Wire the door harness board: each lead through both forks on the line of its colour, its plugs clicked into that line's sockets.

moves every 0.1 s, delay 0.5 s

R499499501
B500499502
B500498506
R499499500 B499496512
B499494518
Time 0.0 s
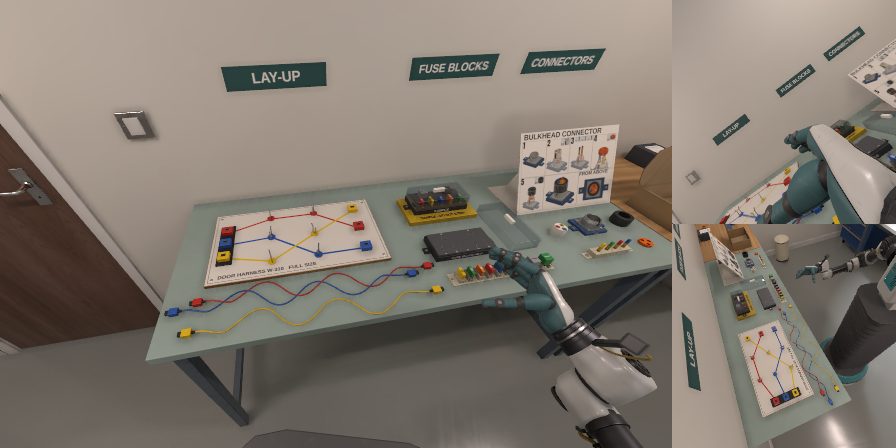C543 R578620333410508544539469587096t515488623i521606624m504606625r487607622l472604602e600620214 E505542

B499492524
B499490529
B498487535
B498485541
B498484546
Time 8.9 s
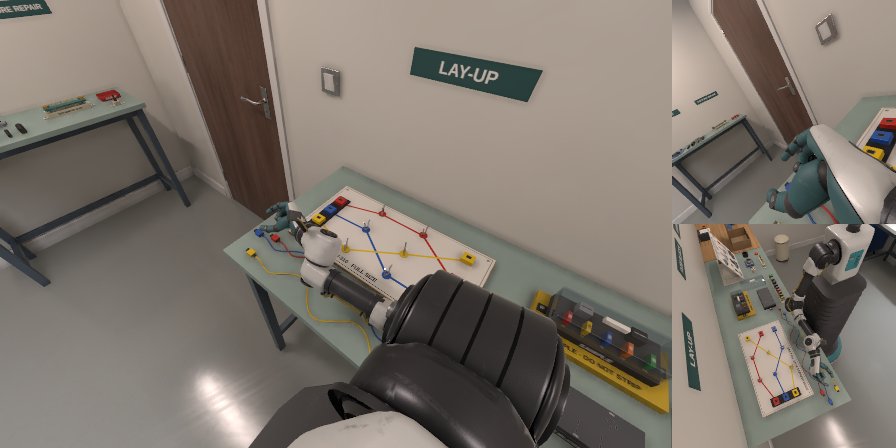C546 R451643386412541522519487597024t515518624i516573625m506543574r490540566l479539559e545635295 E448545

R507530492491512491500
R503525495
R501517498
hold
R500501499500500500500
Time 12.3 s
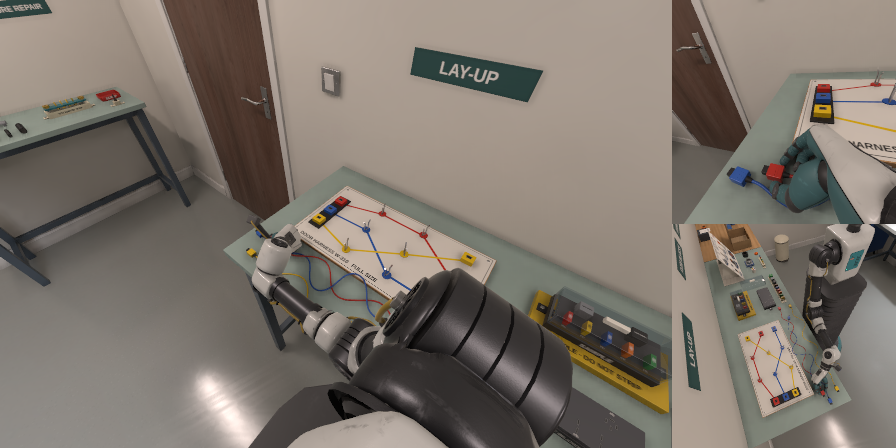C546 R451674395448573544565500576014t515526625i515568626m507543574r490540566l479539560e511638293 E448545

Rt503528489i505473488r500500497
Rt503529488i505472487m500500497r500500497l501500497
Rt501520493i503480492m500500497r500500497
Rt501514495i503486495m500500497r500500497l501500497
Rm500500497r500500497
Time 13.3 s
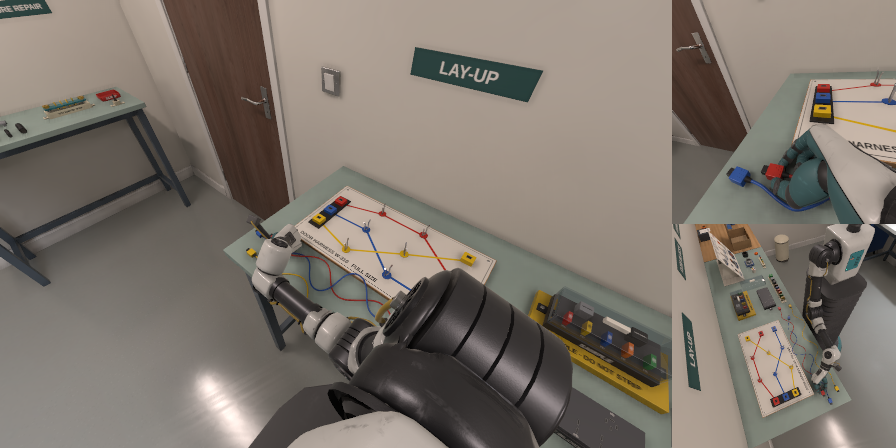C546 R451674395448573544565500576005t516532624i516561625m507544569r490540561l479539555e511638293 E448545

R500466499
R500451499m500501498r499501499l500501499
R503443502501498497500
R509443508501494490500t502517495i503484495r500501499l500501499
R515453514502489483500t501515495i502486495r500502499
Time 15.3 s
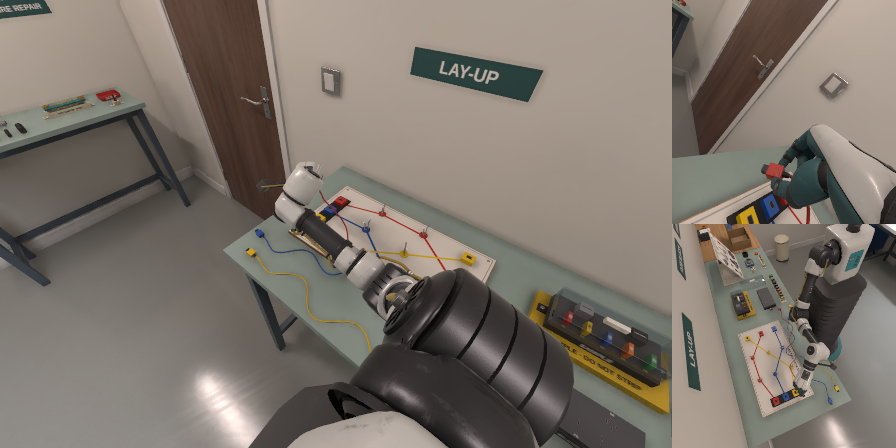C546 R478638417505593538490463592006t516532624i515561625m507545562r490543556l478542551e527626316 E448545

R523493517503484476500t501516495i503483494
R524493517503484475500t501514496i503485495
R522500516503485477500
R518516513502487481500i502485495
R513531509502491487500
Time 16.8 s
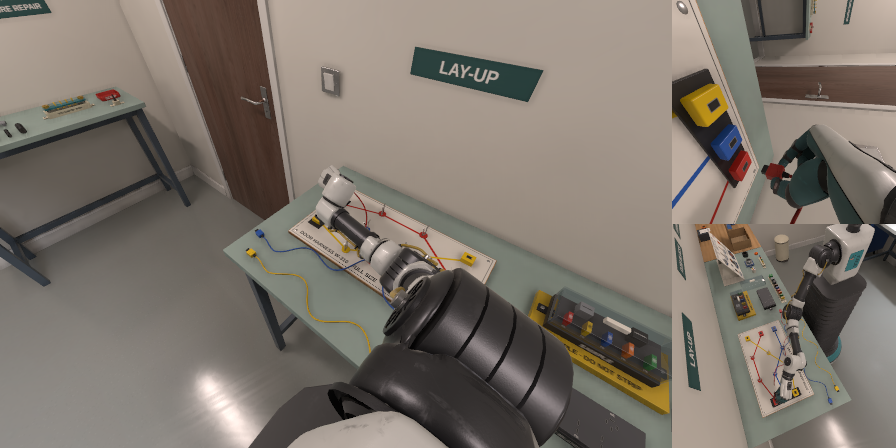C546 R502654436546564561423494563006t516532625i515562626m507545562r490543556l478542551e536621321 E448545

R500501500497501499500
R500508501492501499500
R499512500490501500500
R498511499493501500500
R499509498
R500507498501500501500
R501506498502500502500t500515495
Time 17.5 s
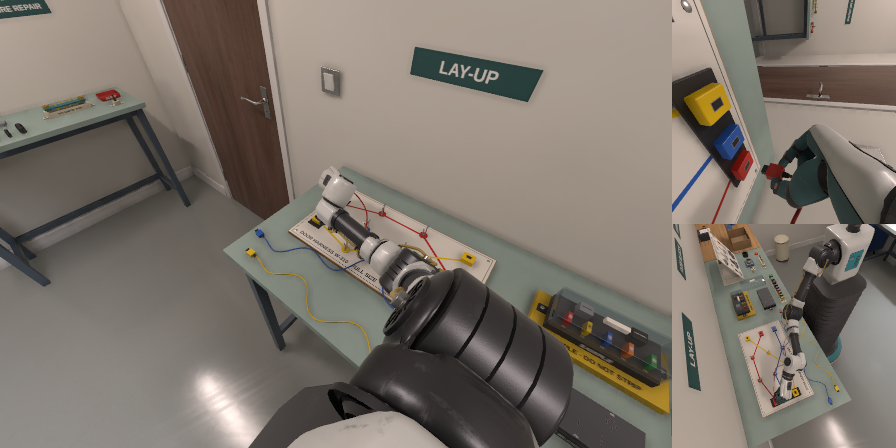C546 R502655436546565560423496564006t516532625i515562626m507545562r490543556l478542551e535621322 E448545

R501503498
R501502498501502501500t501516494i503484494
R500501499501506501500t502515495
R499501499500510501500t502517494i503482493
R499501499500511500500t502520493i503479492
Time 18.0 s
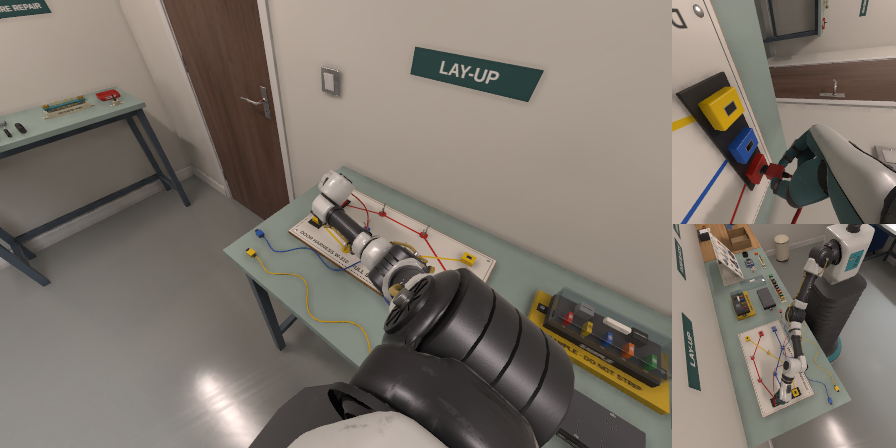C546 R502661436547570554424501565006t516532625i515562626m507545562r490543556l478542551e530620323 E448545

R500501499500510500500t503523492i504476491
Rt504526490i505474489
R501501498500501500500t505529488i505471487
R502502497500495500500t506530487i506470486
R502502497500494501500
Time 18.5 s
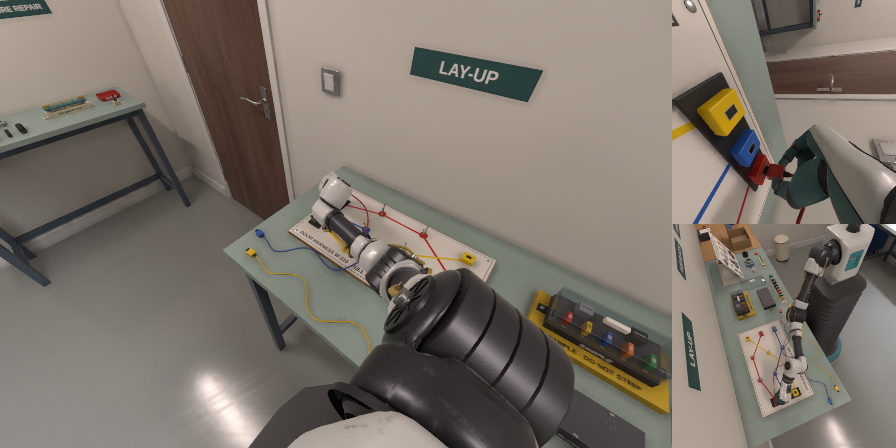C546 R502662437549570552428498570006t514532624i515562625m507545562r490543556l478542551e528621323 E448545

R503502497500496501500
hold
hold
R502504498500501500500
R503505498500502500500
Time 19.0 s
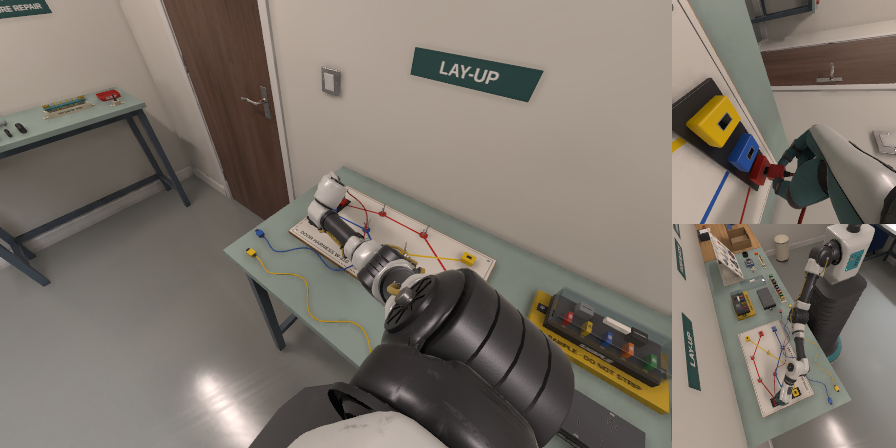C546 R502662437552570550433498574005t513533624i516562625m507545562r490543556l478542551e526621323 E448545

R503507497500502501500
R504508497501502501500
R504508497500502501500t508529487
hold
hold
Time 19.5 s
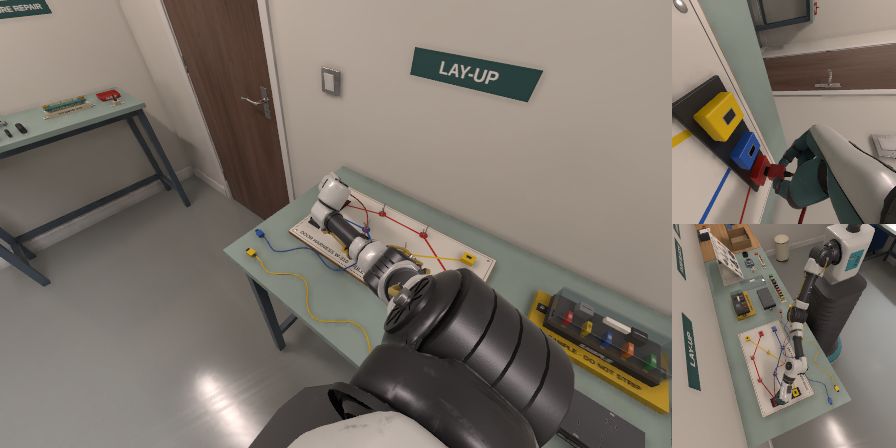C546 R502662437549570552430496571005t513533624i515562625m507545562r490543556l478542551e528621323 E448545

hold
R504509497500502500500
R504511496500503501500
R504511495500503501500t509529488
hold
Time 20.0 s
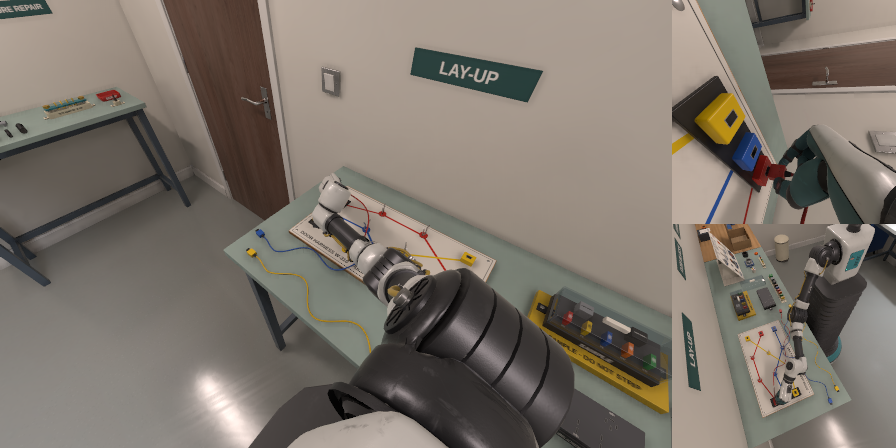C546 R503663437549570552432493573004t513534624i515562625m507545562r490543556l478542551e528621322 E448545

hold
hold
R503503499494493495500t511524491i505475490
R501498500491487492500t511520493i504478492
R500497501492488493500t509518494i503481493
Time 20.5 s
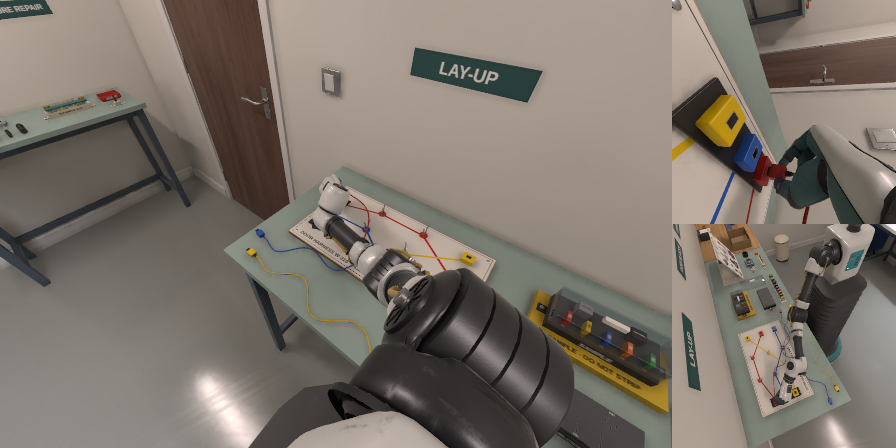C546 R503663437549569553433490574004t512534624i515562625m507545562r490543556l478542551e528622322 E448545

R500498500495495498500t507517494i503483494
R500499499493499504500t504516495i502485495
R501498500489500508500t504515495
R501498501486500511500t503514496i502486496
R501498501486500512500i502487496
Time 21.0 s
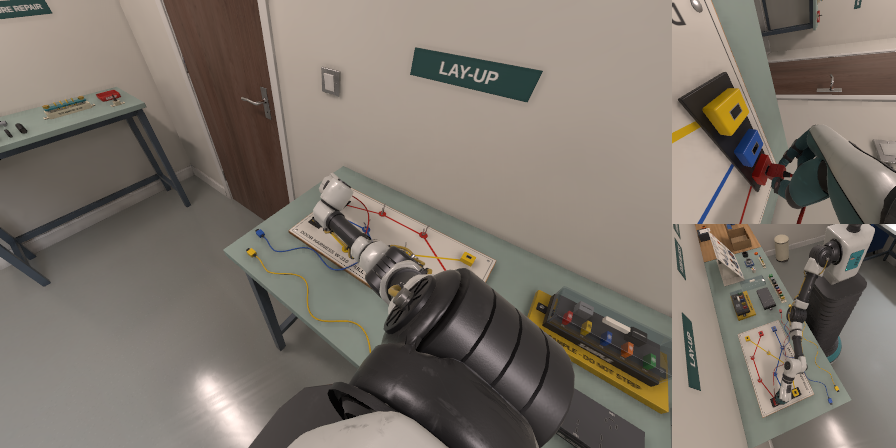C546 R503663437547570554425500566005t516533624i515562625m507545562r490543556l478542551e529621323 E448545

R502498500485500513500t503514496
R502498500485500512500t503514496
R502498501485500512500t503513496i502488496
R501498500486500511500t502512497i501489497
R500498499491500508500t502513496i502488496
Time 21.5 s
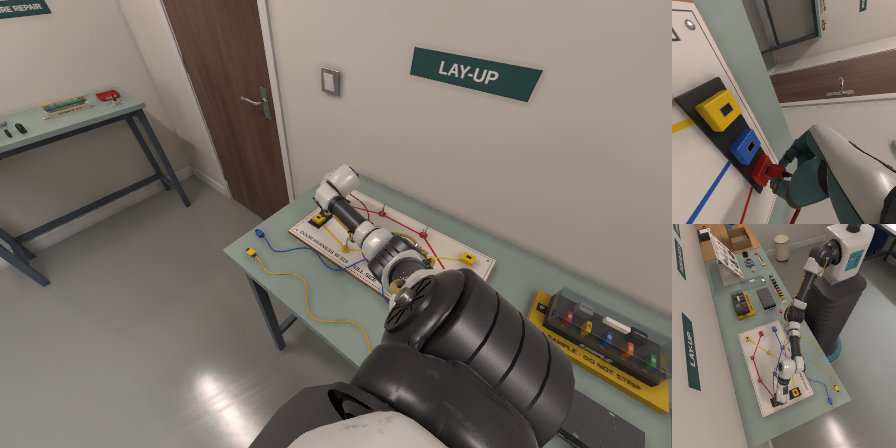C546 R502663437539582543423503564006t517532624i515562625m507545562r490543556l478542551e530617327 E448545

Rt499513496i502487496
hold
hold
Rt501522492i504479492m500500501r500500501
Rt503533485i506468484l501499501
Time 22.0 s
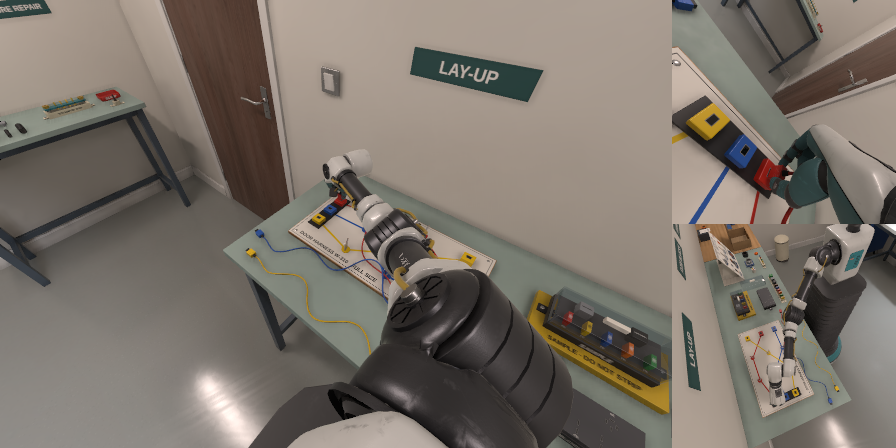C546 R503663437521595521423503563006t517532625i515562625m507545562r490543556l478542551e528607334 E448545

Rt504535483i507465482
Rr500500499
Rt504535483l500501499
hold
Rt503532486i506468485m500501500
